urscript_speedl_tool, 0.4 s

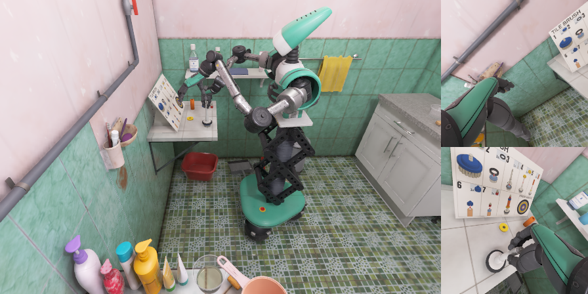R -92 688 1406, -4 100 -4, -70 -1 72, 8, tips 14 33 124, 23 55 124, 7 58 125, -10 42 56, -22 42 51. L -128 464 1034, 0 100 0, 100 0 2, 96, tips 15 12 123, 21 -106 124, 4 -106 125, -13 -107 122, -28 -104 102. Base. Camera 1660, 0 59 81, 100 -1 0

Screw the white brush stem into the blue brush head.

speedl(in_tool([-0.004, -0.002, 0.005, -0.07, -0.03, 2.10]), a=5) # right
rq_move(255) # right
set_thumb([0.000, 0.000, 0.000]) # right
set_index([0.001, 0.003, 0.000]) # right
set_middle([0.000, 0.000, 0.000]) # right
set_ring([0.000, 0.000, 0.000]) # right
set_little([0.000, 0.000, 0.000]) # right
speedl(in_tool([0.000, 0.000, 0.000, 0.00, 0.00, 0.00]), a=5) # left
rq_move(0) # left
set_thumb([0.000, 0.000, 0.000]) # left
set_index([0.000, 0.000, 0.000]) # left
set_middle([0.000, 0.000, 0.000]) # left
set_ring([0.000, 0.000, 0.000]) # left
set_little([0.000, 0.000, 0.000]) # left
set_base([0.000, 0.000, 0.000])
